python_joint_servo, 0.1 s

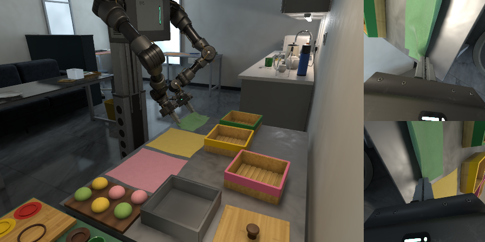R joints 56 1 -145 93 -11 -75 59, 371 -60 29, 63 11 -77, 75 13 64, 2. L joints 46 13 -141 97 21 -88 37, 333 142 28, 63 12 -77, -75 -14 -64, 2. Torso joints 945. Base. Camera 1158 -1051 548, -56 73 -38, 80 61 -1
right.servo_j([0.973, 0.022, -2.526, 1.616, -0.189, -1.301, 1.022])
right.gripper.move(0.002)
left.servo_j([0.810, 0.233, -2.458, 1.699, 0.358, -1.533, 0.648])
left.gripper.move(0.002)
torso.move(0.945)
base.move(0.000, 0.000, 0.000)

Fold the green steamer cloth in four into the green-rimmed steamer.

right.servo_j([0.972, 0.022, -2.525, 1.615, -0.190, -1.300, 1.022])
right.gripper.move(0.022)
left.gripper.move(0.022)
